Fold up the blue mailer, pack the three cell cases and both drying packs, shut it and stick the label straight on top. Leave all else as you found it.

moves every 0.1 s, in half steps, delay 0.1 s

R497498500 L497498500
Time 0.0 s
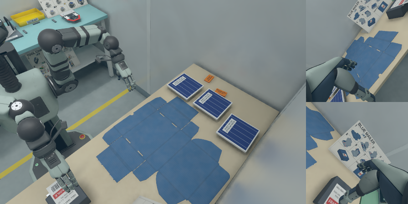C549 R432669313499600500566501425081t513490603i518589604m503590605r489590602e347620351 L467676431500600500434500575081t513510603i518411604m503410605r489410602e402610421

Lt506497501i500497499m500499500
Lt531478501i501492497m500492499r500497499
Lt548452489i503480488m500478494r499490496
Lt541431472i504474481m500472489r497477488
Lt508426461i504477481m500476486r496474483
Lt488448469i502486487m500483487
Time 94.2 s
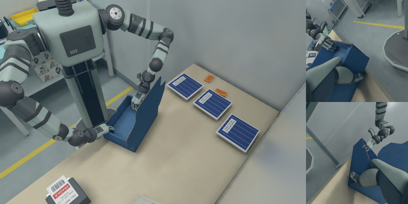C549 R444721385515597518566476571000t526544599i517552605m504556605r489560602e381625364 L481722434511599510570485570005t514462605i517443603m504446604r490444602e519653503

R494488489t489481506i501502501m499498501r500495500 Lt500482493i500501502m500501500
R494488489t487479503i501506500m499501500r500498499 Lt501477490i500504501m500502500r500502500
R494492491t487479501i501509500m500505500r500500499
Rt486478499i501512500m500508499r500504498 Lt500481492i500503501
Rt489483498i501510500m500508499 Lt500485494i500501501r500501500
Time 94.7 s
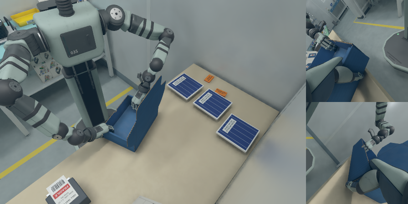C549 R444719384514597517566478571026t517520605i517559605m503559606r489562603e381623364 L481722434511599510570485570004t515461605i517442603m504445604r490446602e519653503

Rt499497500i500504500m500503500r500502499 Lt499487495i501500501m500501500
R503500497499498501500t504506501i500499500r500499499 Lt499489496i501498502
R517500492493482504500t505508501 Lt499491497i501497502m500500501r500499500
R530498485489468508500t503499500i500499500m500498500r500501500 Lm500499501
R536500482484472510500t502499500i500498500r500501501 Lt499492497i500496502
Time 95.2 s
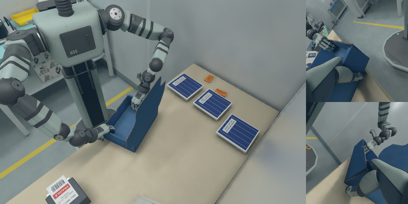C549 R445719382512598515560481578040t511512605i518566605m503565606r490567601e384622364 L481722434511599511570485570005t514462605i517443603m504446604r490446602e519653503

R537502483483482511500t501503500i500498500m500499500 Lt499493498
R537502483483488511500t501504500 Lt498494498i501495502
R536502482482488510500t500507499i500497499m500497499r500499500 Lt498495498m499498501
R536504482482488510500t500510499i500494499m500496499r500498500 Li501494502
R534502483483490508500t501511498i499493499m500495499
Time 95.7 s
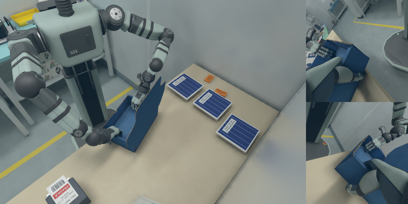C549 R455719376501600500546499589035t513516604i518563605m503564605r490568602e399620371 L481722434511599510570485570005t514462605i517443603m504446604r490446602e519653503

R521502490489494506500t501511498i499492499m500494499r500498500 Lt498496499
Rt499494501i500500501m500499500r500497500 Lt499495498m500498501
Rr500497500 Lt499494498i501495502
Rt499491501i500501500
Rt500500501r500498500
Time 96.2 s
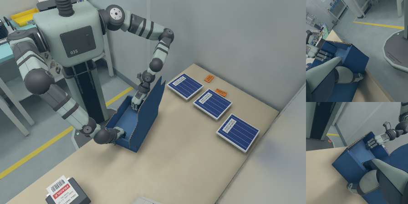C549 R459719375498600494543507590033t512518604i518564606m503564605r490564602e406620375 L481722434511599511570485570005t515462605i517443603m503446604r490446602e519653503

R496504496499498501500t500505500i500498500m500499500r500495500 L501520513
R496504493497496503500t500507500i500499500r500499500 L501516513
R496504493t500508500i500499500m500499500 Lt498493498m500499501
Rt500505500 Li500497502
Rt500504500i499499500m500499500 Lt499493498
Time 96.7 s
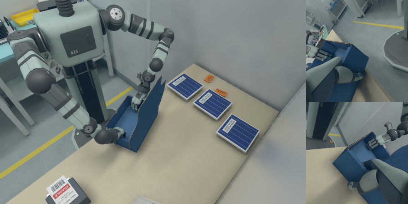C549 R459719374497600493540508591029t512523605i518565606m504565605r490564603e407620375 L482722434511599511570484570005t515461605i517441603m503445604r490446602e519653503

Rt500504500m500499500 Lt499493498
Rt500504500m500499500 Li501497502
Rt500503499i500496500m500498500 Lt499494498
Rt502514494i500489498m500494499r500497499
Rt503526487i500481496m500490498r500495499
Rt504531482i499477493m500488496r500494499 Lt498495499i501496502
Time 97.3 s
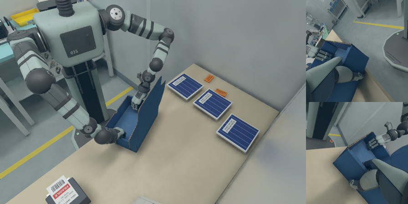C549 R458719374497600493540508591024t513529604i518565606m504566605r490564602e407620375 L482721434511599511570485570005t515461605i517441603m503445604r490446602e519653503

R493504499t504529484i499478494r500494499 Lm500499501
R482502504504508499500t504528484m500490497r500494499
R469500514510514496500r500495499
R459498524516520490500t504522487i499486495m500494499 Lt498495499
R453494529518524487500i499485495r500497500e428502461 Li500494502
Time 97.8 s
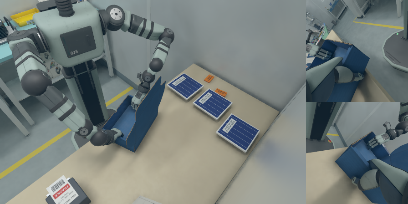C549 R456720374497600495544506589004t513539600i518555604m504556603r490557601e403619373 L482722434511599511570484569005t514462605i517443603m503446604r490446602e520652503

R453494532520526486500m500494499 Lt499496499
R454496534520524486500t504523487i500484495m500493498
R462496532520520486500r501496499
R471496528519516485500i500484494 Lm500499501
R486494517511510489500t505525486
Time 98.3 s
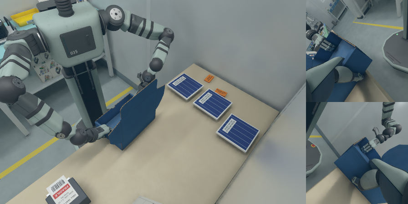C549 R443719382510599512563484576004t512538601i517554604m503555604r490556602e383620364 L481722434511599511571485569006t513463605i517443603m504444604r490445602e520652504

Lr500499500
R501494504t506528484i501487495
hold
Rt505524487i500489496m500496498
R501502504t504519491i499493498m500498499r499499500
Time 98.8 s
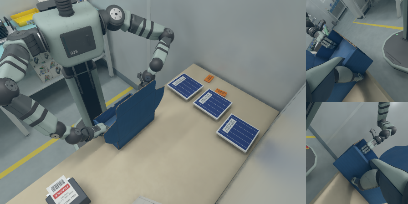C549 R441719384514598515566480572004t512536602i518552604m503553603r490555601e379621363 L481722434511599511571485569006t512462605i517443603m504444604r490444602e520652504

R501508504t503515493i499495498m500499499
R501512504t503513495i500496499
R501520504t503511496i500497499m500500499
R501528504504500499500t502510497i500498500
R499536504t502512495i500497499m500501501
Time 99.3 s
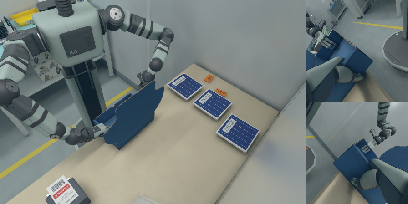C549 R441720384515598515566479572005t513535603i517553604m503554603r489555601e380622363 L481722434511599511571485569006t512462605i517443603m504444604r490444602e519652503

R499534504t501512495
Ri500498499
Rt501512496
Rt501511496i500499500
hold
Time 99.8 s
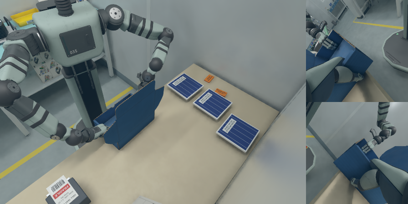C549 R441721384516598515566478572007t513534603i517552604m503555604r489554601e380624363 L481722434511599511570485569006t512462605i517443603m504444604r490444602e519653503

hold
hold
R499520504493500513500 L503512506499496501500
R501512507480500522500 L504506507494492506500
R503504509476500527500 L504500507491492508500
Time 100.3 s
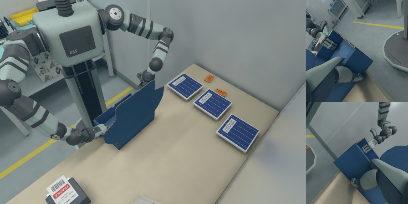C549 R441721384513598513566482573007t513535603i517553604m503555604r489554601e381622364 L481722434510599510570486570006t512462605i517443603m504444604r490444602e519652505

R507496507474500525500 L507496504491492508500
R517496492483500517500i500496499 L520496486494494506500
R530498471 L533496468497498503500
R534500461499502501500 L539496459
R537500458t501508497 L541498456499502499500t501494498e499508465
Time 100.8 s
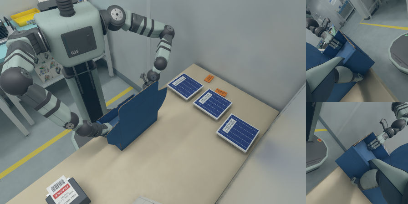C549 R446720381497600496567505574006t513536602i518554604m503556604r489555601e392614368 L486721432503600505567494574010t512463605i517438605m504443605r490443602e520651508

R538500462500502500500 L541498459m500501500e499510462
R540500464m500499500 L543500461499502501500e499506459
R537500464500502500500 L543498461i500501500e500502455
R536498465t501509497 L538498462e499500456
R520502478i500495499 L523500478e499502473
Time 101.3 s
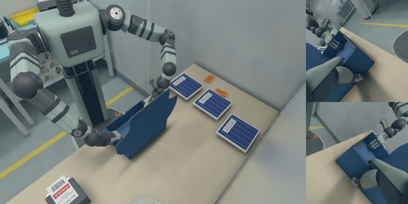C549 R457720370496600497568505573006t513536603i518554604m503556604r489555601e398620370 L498721420503600504568495573010t513463605i517437605m504443605r490443602e520652497

R504504493t501507498i500496499 L506502494499500499500t500496499
Rt500502499i500499500r500499500 Lt500498500
Rt500499500i499500500m500501500r500501500 Lt501500500i500499500m500499500r500499500
Ri500501500 Lt500501500
Rt500499500m500501500r500501500 Li500498500m500498500r500499500
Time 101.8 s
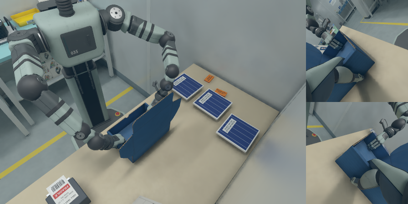C549 R460721367496600497568505573007t513535603i517555605m503556604r489555602e400623371 L502721417504600504568494573011t512464605i517438605m504443606r490443602e520652494

Ri500501500m500502500r500502500 Lt500501500i500498500r500498500
Rt500497500i500503500m500503500r500503500 Lt500503499i500496500m500497500r500497500
Rt500490500i500508500m500507500r500506500 Lt500507499i500493500m500494500r500494500
Rt500486501i500509500m500505501 Lt500512499i500490500m500491500r500491500
Rt500488501i500505500r500502500 Lt500514499r500494500
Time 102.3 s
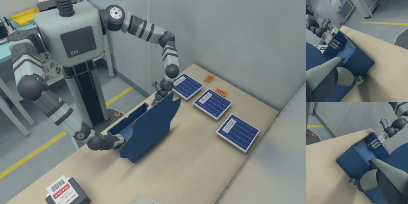C549 R460721367496600497568505573020t513529603i518562605m503562605r489561602e400623371 L502721417504600504568495573022t512469605i517431605m503437606r489437602e520652494

Rt500492501i500500501m500500501 Lt500512500i500494500
Ri500498500m500498500 Lt500507500i500496500r500501500
Ri500497500 Lr500502500
Rt500499500i500497500 Lr500503500
Rt500499500 Li501499500r500503500
Lm500498500r500503500
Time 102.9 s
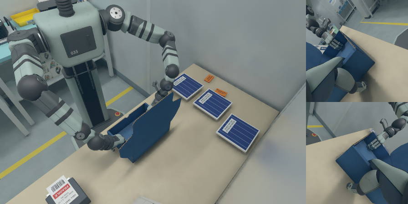C549 R460721367496600497568505573030t513519604i517561605m503561605r489562602e400623371 L502721417504600504568495573041t512482604i517423605m503433605r489436602e520652495

Li501500500r500503500
hold
Li500501500
hold
Li500502500
Lm499500500
hold
Li499501501
Li499501501
Lm501500500
Li500501500m501502500
hold
Lm500503500
Li499501499m500503500
Lm500503500
